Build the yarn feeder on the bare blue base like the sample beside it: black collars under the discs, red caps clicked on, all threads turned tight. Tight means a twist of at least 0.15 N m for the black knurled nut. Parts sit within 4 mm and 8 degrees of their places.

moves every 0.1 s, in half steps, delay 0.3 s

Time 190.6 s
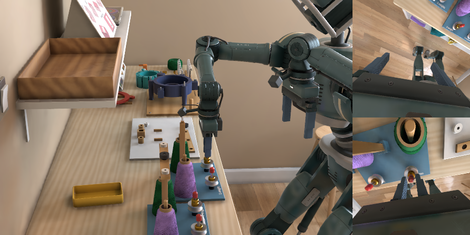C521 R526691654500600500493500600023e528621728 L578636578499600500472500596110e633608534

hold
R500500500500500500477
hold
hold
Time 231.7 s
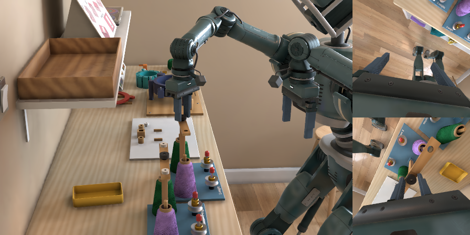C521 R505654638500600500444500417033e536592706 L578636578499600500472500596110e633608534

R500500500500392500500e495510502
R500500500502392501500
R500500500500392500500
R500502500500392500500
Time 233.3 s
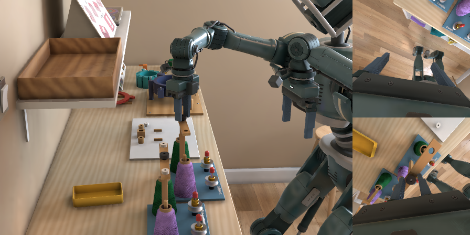C521 R505654638500600500551500586033e531604708 L578636578499600500472500596110e633608534

R500500500500392500500
R500500500500392500500
R500500500502400501500
R500500500502436501500
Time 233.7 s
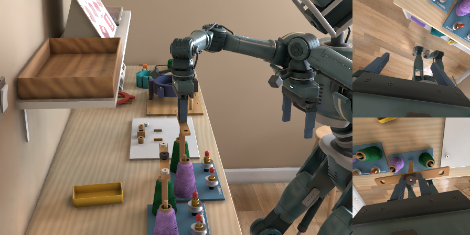C521 R505654638500600500474500597033e530606709 L578636578499600500472500596110e633608534

R501500498500476500500
hold
R500500500
R500500500500508500467
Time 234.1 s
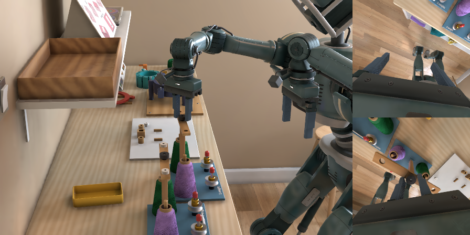C521 R505654638500600500420500560033e530608708 L578636578499600500472500596110e633608534

R500500500500544500500
R500500500500584500500e503488499
R500500500500604500500
R500500500500608500500
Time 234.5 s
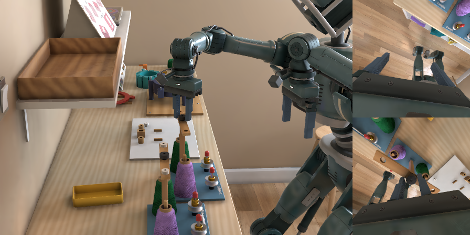C521 R505654638500600500420500560029e530608708 L578636578499600500472500596110e633608534

R500500500500610500500
R500500500500608500500
R500500500500608500500
R500498500500608500500e506482501
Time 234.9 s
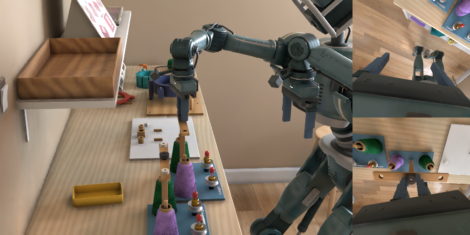C521 R505654638500600500477500597024e531606708 L578636578499600500472500596110e633608534

R500498500500608500500
R500498500499608502500
R500500500499608502500
R499500502500608500500
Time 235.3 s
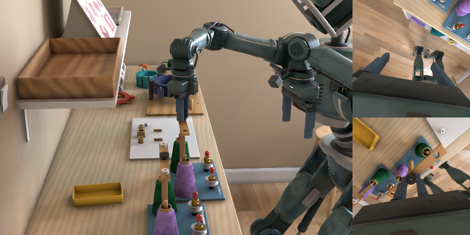C521 R505654638500600500554500584024e531603708 L578636578499600500472500596110e633608534

R500500500500608500500
R500498500500608500500
R500498500500608500500
R500498500500608500500
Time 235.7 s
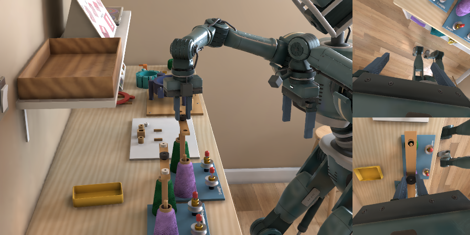C521 R505654638500600500598500520024e532601708 L578636578499600500472500596110e633608534

R500498500500608500500e508480498
R500498500500608500500
R500500500500608500500
R500500500500608500500
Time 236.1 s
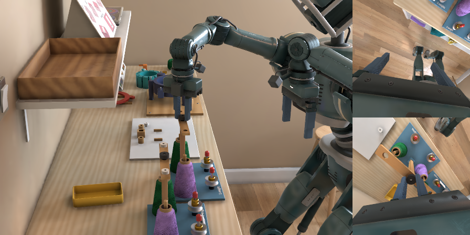C521 R505654638500600500583500444024e533599708 L578636578499600500472500596110e633608534

R500500500500608500500
R500500500500608500500
R501498498500608500500
R501498498500608500500e514478492
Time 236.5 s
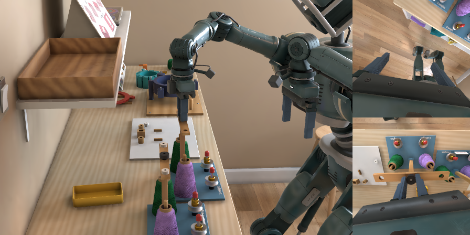C521 R505654638500600500518500402024e534595707 L578636578499600500472500596110e633608534

R500498500500608500500
R500498500500608500500
R500498500500608500500
R500500500500608500500
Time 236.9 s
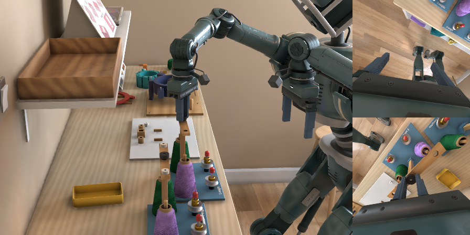C521 R505654638500600500442500418024e536592706 L578636578499600500472500596110e633608534

R502500501500608500500
R502500501500602500500e516476488
R501498498500564500500
R501498498500524500500
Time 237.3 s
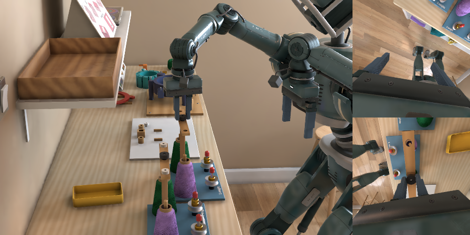C521 R505654638500600500401500484024e539588704 L578636578499600500472500596110e633609534

hold
hold
hold
hold
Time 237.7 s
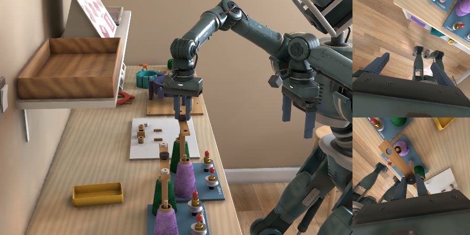C521 R505654638500600500405500533024e541585702 L578636578499600500472500596110e633608534

R500500500498456499510
R500500500500412500500
R499502502500394500500
R500502500500392500500
R500500500500392500500
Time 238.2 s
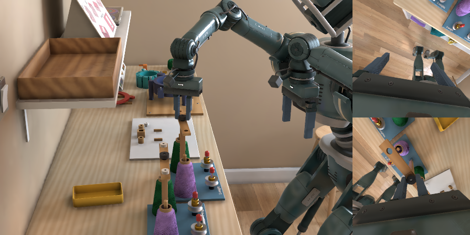C521 R505654638500600500402500521028e540586703 L578636578499600500472500596110e633608534

R500500500500392500500
R500500500502392501500
R500502500502392501500
R500500500500392500500
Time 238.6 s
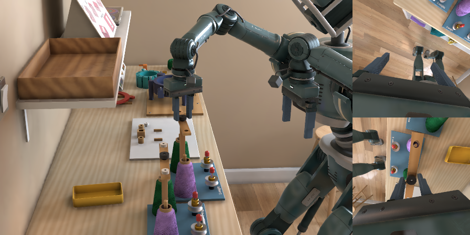C521 R505654638500600500412500453034e537590705 L578636578499600500472500596110e633608534

R499500502500394500500
R499500502500394500500e495510504
R500502500500392500500
R500500500502392501500
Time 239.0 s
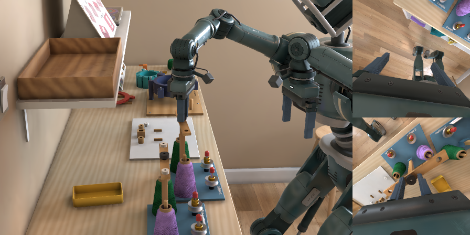C521 R505654638500600500482500402034e535594707 L578636578499600500472500596110e633608534

R500500500502392501500
R500500500500392500500
R500500500500392500500
R500502500500392500500
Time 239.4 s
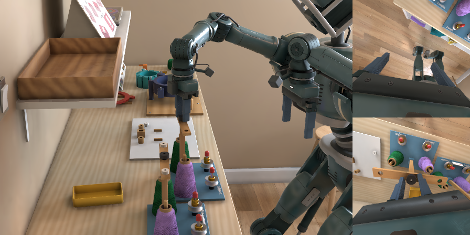C521 R505654638500600500557500418034e534597708 L578636578499600500472500596110e633608534

R500500500500392500500
R500500500500392500500
R500500500502392501500e498506499
R500500500502392501500
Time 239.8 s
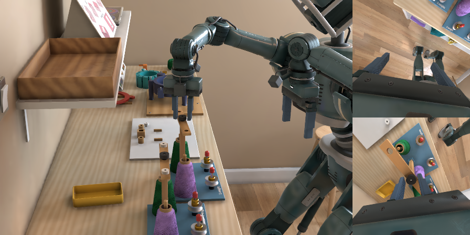C521 R505654638500600500599500483034e532600708 L578636578499600500472500596110e633608534

R500500500500398500500
R500502500501436498500
hold
hold
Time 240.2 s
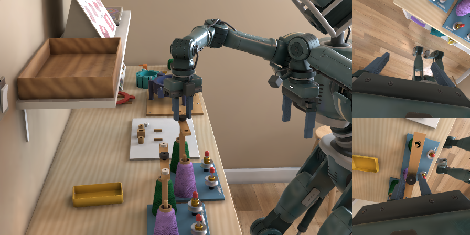C521 R505654638500600500586500551034e532602708 L578636578499600500472500596110e633608534

hold
R500500500500544500467
R500500500500588500500
R500500500499608502500
